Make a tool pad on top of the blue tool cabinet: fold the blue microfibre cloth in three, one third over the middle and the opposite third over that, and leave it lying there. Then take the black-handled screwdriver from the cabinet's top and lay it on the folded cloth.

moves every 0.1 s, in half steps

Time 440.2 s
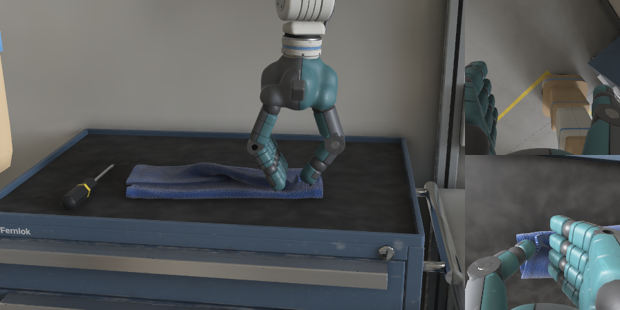C518 R520589496493600496401494514021t500475680i543522683m514522683r486522683l457522683e534461443 L266576468499600500583500556157t500597680i543407683m514407683r486407683l457407683e305523394

R498496495
R498496495t500504500i500495500m500495500r500495500l500495500
Rt500504500i500495500m500495500r500495500l500495500
Rt500504500i500495500m500495500r500495500l500495500
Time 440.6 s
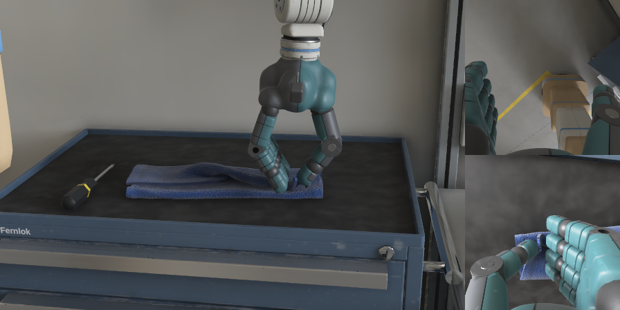C518 R519590497493600496401494514011t500479680i543516683m514516683r486516683l457516683e535463442 L266576468499600500583500556157t500597680i543407683m514407683r486407683l457407683e305523394

R498492495t500504500i500495500m500495500r500495500l500495500
Rt500504500i500495500m500495500r500495500l500495500
Rt500504500i500495500m500495500r500495500l500495500
Rt500504500i500495500m500495500r500495500l500495500
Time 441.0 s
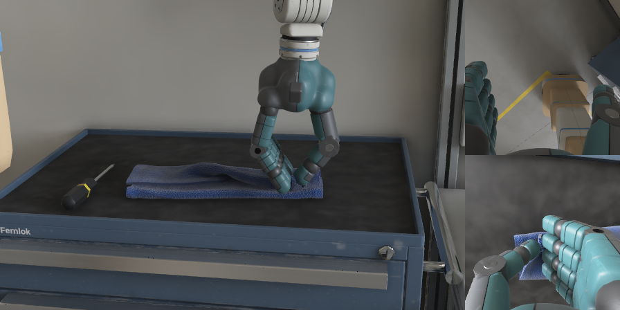C518 R519589497493600496401494514001t500483680i543510683m514510683r486510683l457510683e535463442 L266576468499600500583500556157t500597680i543407683m514407683r486407683l457407683e305523394

Rt500504500i500495500m500495500r500495500l500495500
Rt500505500i500495500m500495500r500495500l500495500
Rt500505498i500498499m500498499r500498499l500498499
Rt500517493i500492497m500492497r500492497l500493497
Rt500527486i500488494m500488494r500488494l500488494
Rt500530484i500486494m500486494r500486494l500486494
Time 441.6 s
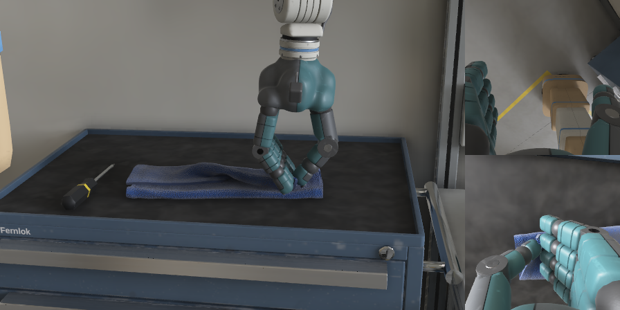C518 R519589497493600496401494514000t500485680i543506684m514506684r486506684l457506683e535463442 L266576468499600500583500556157t500597680i543407683m514407683r486407683l457407683e305523394

Ri500487494m500487494r500487494l500487494
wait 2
R508486494498500499500
R515480494495500496500
R516480495493500495500
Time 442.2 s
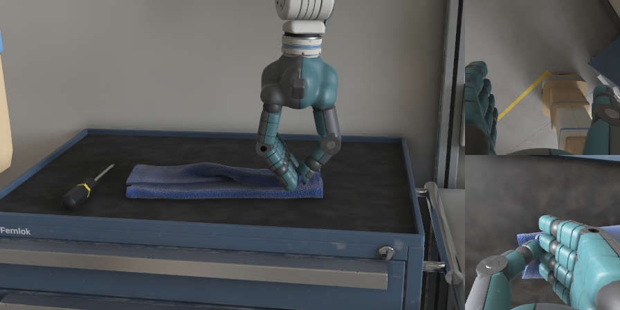C518 R521588496494600494401495515000t500486680i543505683m514505683r486505683l457505683e534462443 L266576468499600500583500556157t500597680i543407683m514407683r486407683l457407683e305523394

R514480496492500497500
R515482494492500497500
R515482494493498495500
R515482494493498495500
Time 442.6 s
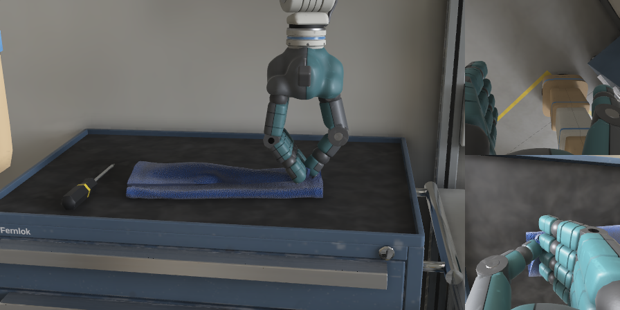C518 R524586497497599488401499514000t500486680i543505683m514505683r486505683l457505683e534463443 L266576468499600500583500556157t500597680i543407683m514407683r486407683l457407683e305523394

R513482494494500498500
R508486494
R503490492
hold
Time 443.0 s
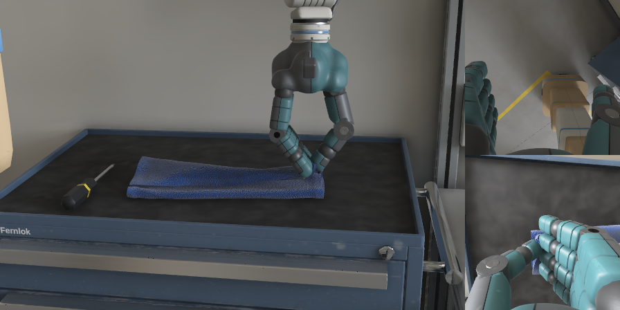C518 R526584497498599485401500514000t500486680i543505683m514505683r486505683l457505683e534463444 L266576468499600500583500556157t500597680i543407683m514407683r486407683l457407683e305523394

hold
R503496499505498498500
R505502504510496497500
R507508505511496498500
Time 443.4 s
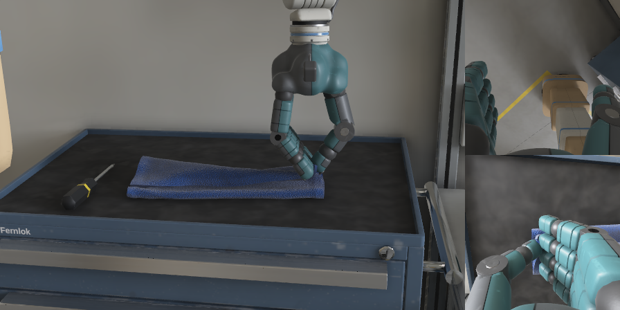C518 R526585498499599489401501513000t500486680i543505683m514505683r486505683l457505683e534463443 L266576468499600500583500556157t500597680i543407683m514407683r486407683l457407683e305523394

R506510502511498498500
R504508499513500498500
R503504499513500500500
R499498496
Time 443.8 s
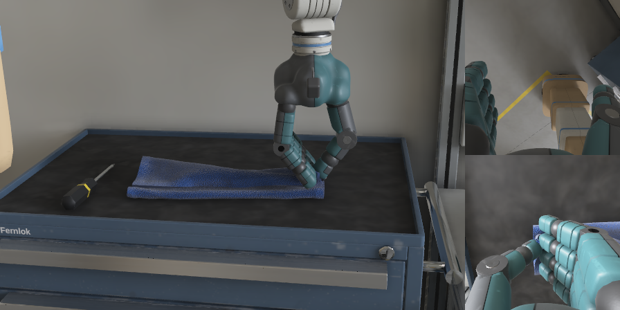C518 R528589499500600497401500512000t500486680i543505683m514505683r486505683l457505683e534463442 L266576468499600500583500556157t500597680i543407683m514407683r486407683l457407683e305523394

hold
hold
hold
R504494495t500525487i500491495m500491495r500491495l500491495
R506494494t500508494i500504498m500504498r500504498l500504498
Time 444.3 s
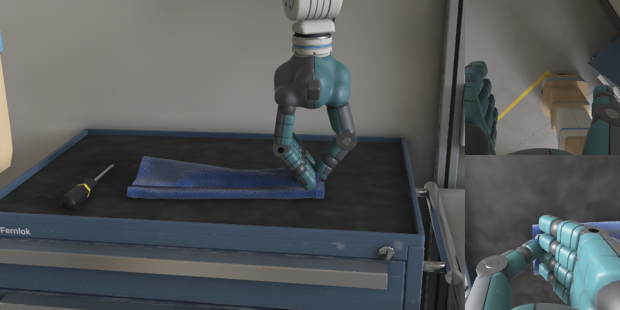C518 R528589499500600498401500512000t500486680i543505683m514505683r486505683l457505683e534463442 L266576468499600500583500556157t500597680i543407683m514407683r486407683l457407683e305523394

R506492494t500489499i500519500m500517500r500517500l500519500
R506492494t500481501i500516500m500522501r500522501l500516500
R506492494t500478502i500518501m500521501r500521501l500518501
R506492494t500485501m500512500r500512500
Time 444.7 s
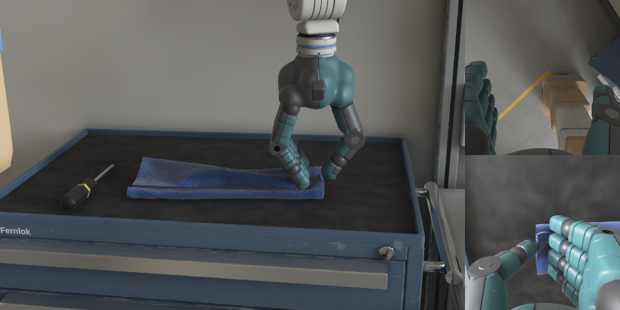C518 R529589499500600498401500512018t500478679i543521683m514521683r486521683l457521683e534463442 L266576468499600500583500556157t500597680i543407683m514407683r486407683l457407683e305523394

R506492494t500493501m500506500r500506500
R506494494
R505494493
R505492493
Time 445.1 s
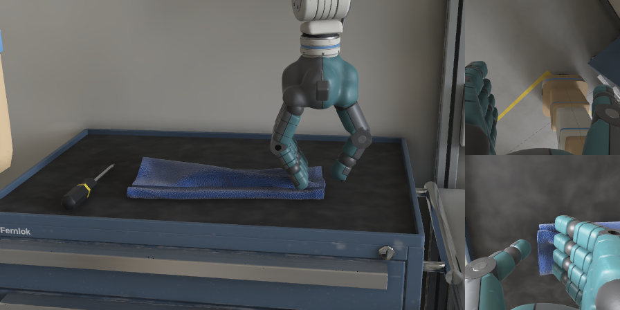C518 R530589499500600498401500512036t500468680i543529684m514529684r486529684l457529684e535463441 L266576468499600500583500556157t500597680i543407683m514407683r486407683l457407683e305523394

R506492494
R506492494
R506488494
R505484493
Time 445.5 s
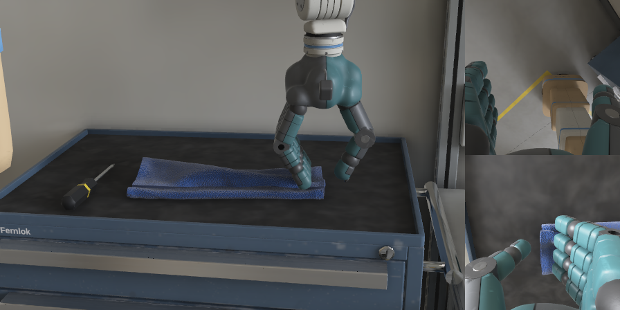C518 R532588499500600498401500512036t500467680i543529684m514529684r486529684l457529684e534462442 L266576468499600500583500556157t500597680i543407683m514407683r486407683l457407683e305523394

R502486494
hold
hold
hold
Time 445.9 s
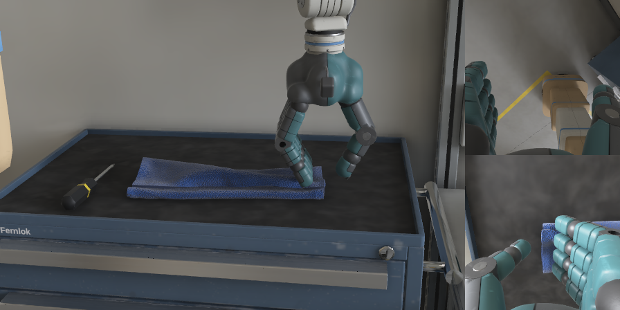C518 R532588499500600498401500512036t500467680i543529684m514529684r486529684l457529684e533460443 L266576468499600500583500556157t500597680i543407683m514407683r486407683l457407683e304523394

R501482496494500500500
R502470501487500500500
R497458509484504503500
R492448516484508503500
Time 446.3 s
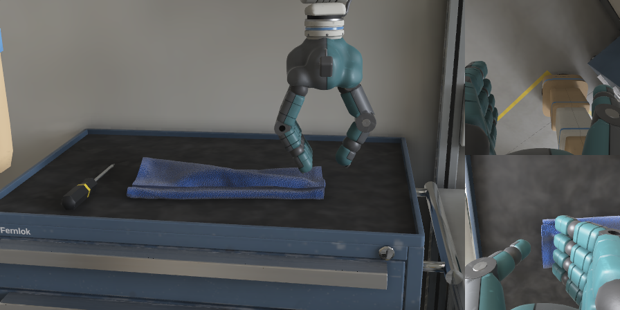C518 R532582501498599488401500514036t500467680i543529684m514529684r486529684l457529684e533462444 L266576468499600500583500556157t500597680i543407683m514407683r486407683l457407683e304523394

R485444520487514502500
R480446523491518501500
R481452519494516500500
R485462514496514499500
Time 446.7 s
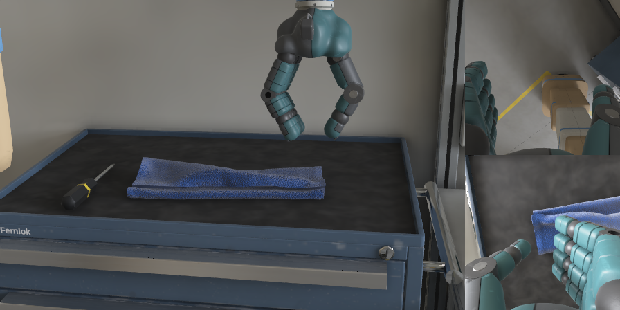C518 R528573506496598482403501524036t500467680i543529684m514529684r486529684l457529684e532463447 L266576468499600500583500556157t500597680i543407683m514407683r486407683l457407683e305523394

R492476506
hold
hold
hold
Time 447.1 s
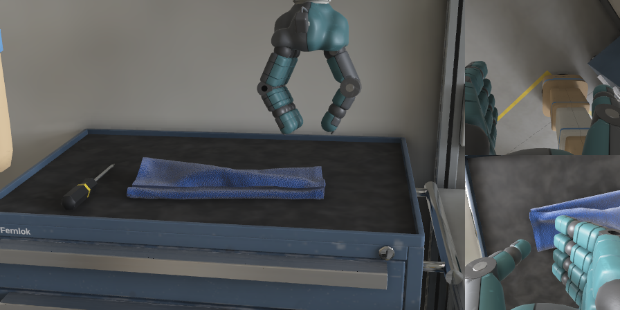C518 R527571508496598482404501527036t500467680i543529684m514529684r486529684l457529684e531463447 L266576468499600500583500556157t500597680i543407683m514407683r486407683l457407683e305523394

R499492491
hold
R484494490500502500500t500496500i500505500m500505500r500505500l500505500
R459496490
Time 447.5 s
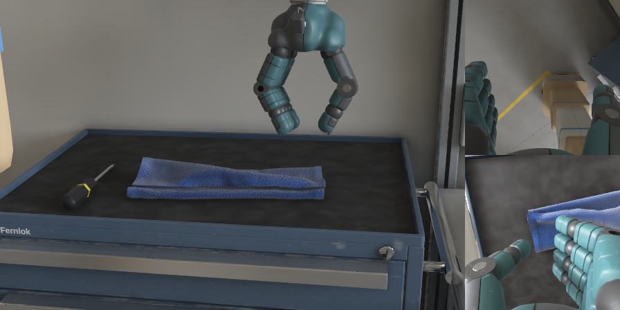C518 R526571508496598481404501528037t500467681i543530684m514530684r486530684l457530684e531463448 L266576468499600500583500556157t500597680i543407683m514407683r486407683l457407683e304523394

R431498487i500504500m500504500r500504500l500504500
R408500485502500501500
R396500483506502502500
R394502482510502501500
